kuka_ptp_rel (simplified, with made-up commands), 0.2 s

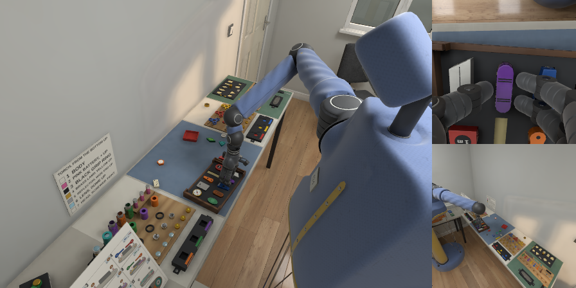R joints 80 87 -117 129 -60 -24 58, 380 -513 855, 1 0 -100, 37 93 0, 26, tips 0 -25 176, 15 24 178, -15 24 178. Torso joints 841. Base. Camera 383 504 1901, 6 -77 -63, -99 -14 7

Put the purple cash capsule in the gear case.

PTP_REL {A1 0.05, A2 0.07, A3 0.06, A4 0.02, A5 -0.09, A6 0.07, A7 -0.01}
GRIP(30.6)
SET_thumb({thumb_x 0.0, thumb_y -1.6, thumb_z 0.0})
